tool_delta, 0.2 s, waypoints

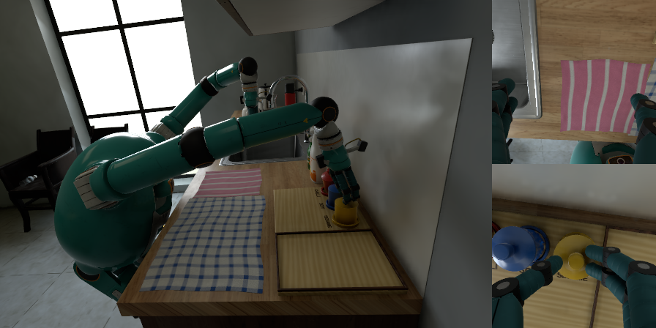R 228 360 627, 26 96 2, 11 -1 -99, 25, tips 0 -22 145, 12 21 147, -12 21 147. L 4 262 1051, 0 100 0, -7 0 -100, 126, tips 0 75 145, 12 -74 147, -12 -74 147. Base. Camera 456, -4 37 93, 99 11 0

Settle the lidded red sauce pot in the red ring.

R502500492500500500529t500483500i500517500m500517500 B500500500
